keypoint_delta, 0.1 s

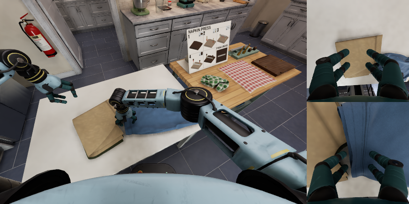R -161 572 272, -5 100 0, 96 5 28, 51, tips 19 -33 131, 19 34 131, -19 34 131, -19 -33 131. L -436 411 334, 14 98 11, 81 -18 56, 38, tips 19 27 131, 19 -27 131, -19 -27 131, -19 27 131. Base. Head 0 54. Camera 613, 0 81 58, 100 0 0

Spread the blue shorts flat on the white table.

R495507499508505501517497503t500496502i500500500r500494503 L498501503497502497504500502t500500500i500500500m500501500r500500500 B500500500 E499500
